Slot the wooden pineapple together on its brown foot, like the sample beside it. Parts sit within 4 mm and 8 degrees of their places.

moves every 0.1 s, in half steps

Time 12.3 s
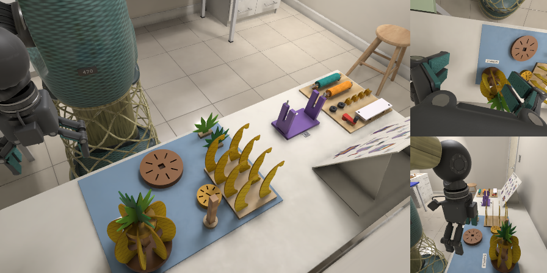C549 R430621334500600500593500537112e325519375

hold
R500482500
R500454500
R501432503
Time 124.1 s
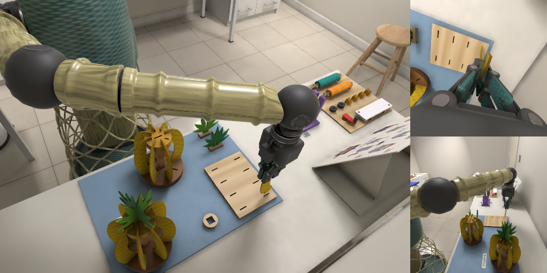C549 R548652349500600499558499419002e428588355

R459480513500442500500
R451486518502428501500
R445492522502418501500
R439496524501414503500
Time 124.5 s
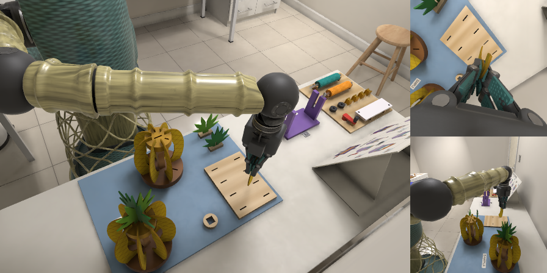C549 R538649353501600499591499460002e417586347

R435500524501412503500
R434502526501408503500
R432506527501408503500
R432506527501410503500
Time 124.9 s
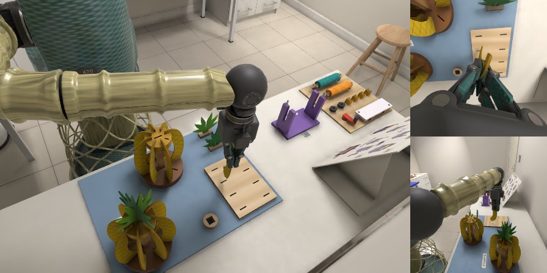C549 R523649359501600499596499528002e404587339

R434506526501410503500
R437506525501410503500
R439508524501416503500
R443508521501424503500
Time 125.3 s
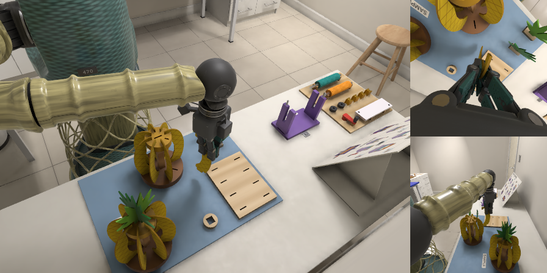C549 R509651364501600499558500582002e392590333

R451506518502436501500
R461504515502450501500
R471502511501472503500
R482502505
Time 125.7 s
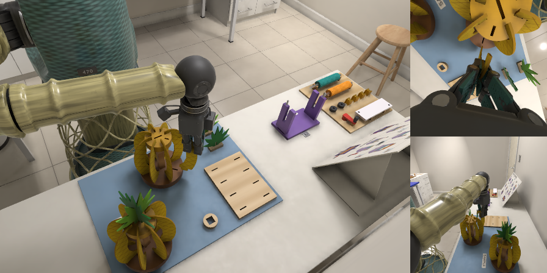C549 R499652367501600500523500597002e385592330

hold
hold
R500500500500500500500
hold
hold
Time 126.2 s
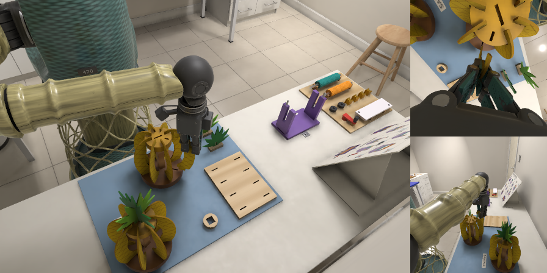C549 R498652368500600500523500597002e384592330

hold
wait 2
R487498505
R473500508499500497500
R471500507
